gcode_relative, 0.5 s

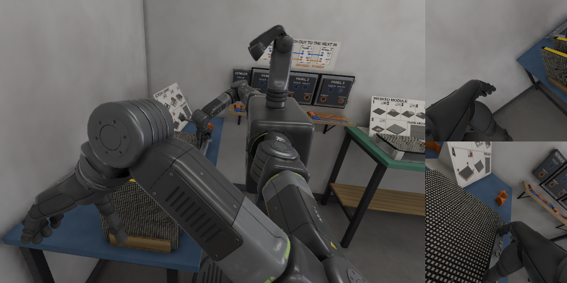R 310 -423 70, 2 -1 -100, -11 -99 0, 94, tips 13 -7 124, 22 101 126, 6 101 126, -10 40 66, -22 39 59. L 353 473 350, 0 0 -100, -100 0 0, 96, tips 15 12 123, 21 -106 124, 4 -106 125, -13 -107 122, -28 -104 102. Base. Camera 139 706 651, 8 -89 -44, -99 -13 7

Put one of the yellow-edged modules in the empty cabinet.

T1 G91 G1 X82.7 Y1.4 Z-0.6 A-0.1 B-4.0 C1.5 S94.6
T1 M100 (thumb) 1.7 -0.9 -0.1
T1 M100 (index) 1.2 0.5 -0.1
T2 G91 G1 X0.5 Y0.1 Z-0.2
